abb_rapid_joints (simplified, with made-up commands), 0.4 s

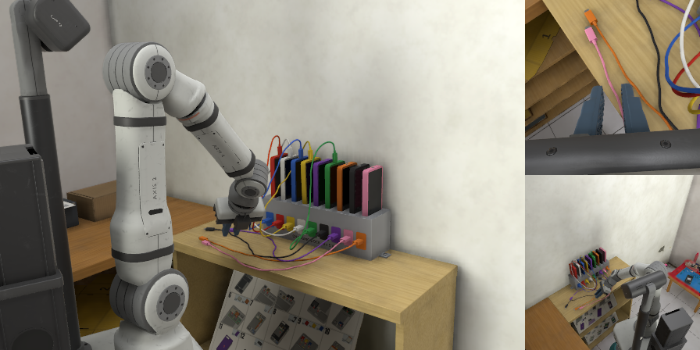R joints -23 -2 140 65 41 -107, 348 264 75, 5 67 -74, 99 -15 -7, 18. Torso joints 316. Camera -184 -921 532, 45 86 -24, 88 -47 -4
MoveAbsJ [-22.7,-2.4,139.7,64.6,41.3,-107.2], v10, fine, tool0;
g_MoveTo 17.9;
Set_torso [315.9];

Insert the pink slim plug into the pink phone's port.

MoveAbsJ [-33.2,8.7,133.8,78.0,43.9,-126.5], v300, fine, tool0;
